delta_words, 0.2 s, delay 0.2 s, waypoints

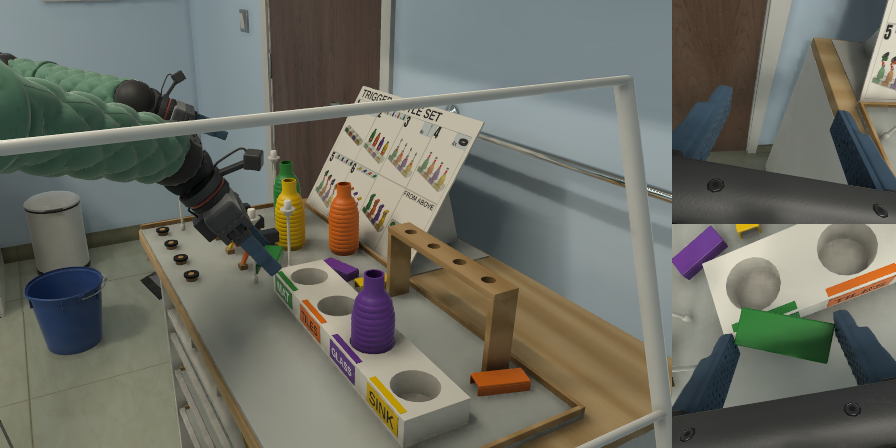R -106 388 828, 57 80 17, 29 0 -96, 75. L -280 347 1449, 89 41 22, 24 0 -97, 78. Base. Camera 498, 0 38 93, 100 0 0

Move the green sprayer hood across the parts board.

R left 100 down 10 away 20 cw 8 close 10 L right 0 tipaway 0 B500500500
